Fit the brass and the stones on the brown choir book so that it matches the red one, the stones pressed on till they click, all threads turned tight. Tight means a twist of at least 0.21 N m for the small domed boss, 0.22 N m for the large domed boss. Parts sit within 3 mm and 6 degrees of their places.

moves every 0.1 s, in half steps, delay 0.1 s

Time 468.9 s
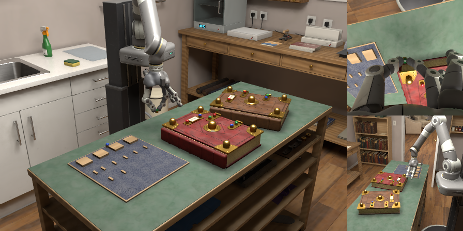C525 R483657621500600500585500552005t500484676i530607670m500513678r470606671e462509677

R592492554500506500500i500497501m500478490r500497502
R592490554502506499500t500515493i500497502m500477489r500496502
R590490555502504499500t500516493i500495502m500476488r500496502
R589492553500504500500i500495502m500475488r500496502
R592492554500504500500t500517492i500496502m500475487r500496502
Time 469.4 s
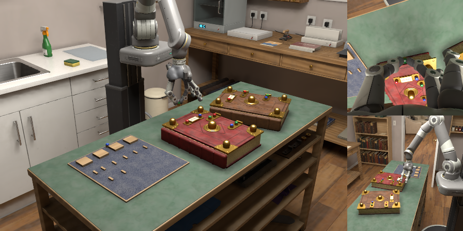C525 R508654636500600500588500548005t500485676i530601674m500513678r470600674e475506684

R590490555502504499500i500497501
R590490555501506497500
R590490555501506497500
R592492554500504500500t500516493i500499501r500498501
R592492554500504500500
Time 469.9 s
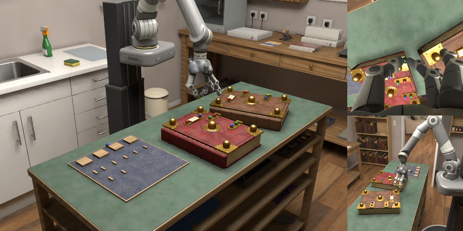C525 R533652651500600500590500543004t500485675i530595676m500513678r470596676e486505690

R592492554502504499500
R589490553501504497500
R589490553499506498500
R590490555500506500500
R592492554500504500500
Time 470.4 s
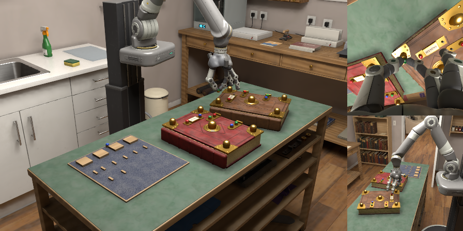C525 R559649665500600500592500539004t500485675i530595676m500513678r470595676e499507694

R591494552501504497500
R589502553501504497500
R587510554500504500500
R576526547500504500500
R562540537499504498500
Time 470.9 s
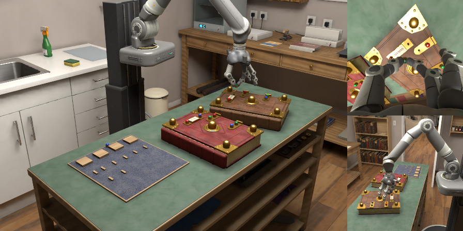C525 R583649680499600500594500535004t500485675i530595676m500513678r470595676e513513698

R535544521
R515538507
R504520501
R499506498
hold
